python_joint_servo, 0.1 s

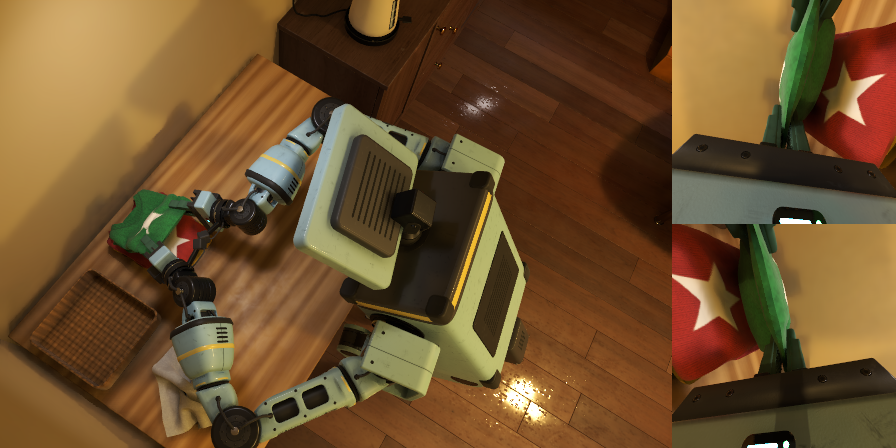R joints 132 1 -101 83 29 -72 9, 686 87 147, 92 10 -38, 39 -5 92, 8. L joints 123 53 -90 104 39 -34 -28, 700 197 148, 84 -38 -38, -39 5 -92, 9. Torso joints 285. Base. Camera 228 480 1412, 6 -38 -92, -92 -38 10
right.servo_j([2.300, 0.018, -1.764, 1.448, 0.506, -1.253, 0.156])
right.gripper.move(0.008)
left.servo_j([2.149, 0.918, -1.571, 1.820, 0.684, -0.599, -0.493])
left.gripper.move(0.009)
torso.move(0.285)
base.move(0.000, 0.000, 0.000)

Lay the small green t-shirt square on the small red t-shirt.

right.servo_j([2.280, 0.015, -1.784, 1.481, 0.462, -1.283, 0.190])
right.gripper.move(0.005)
left.servo_j([2.093, 0.944, -1.548, 1.867, 0.588, -0.604, -0.441])
left.gripper.move(0.005)
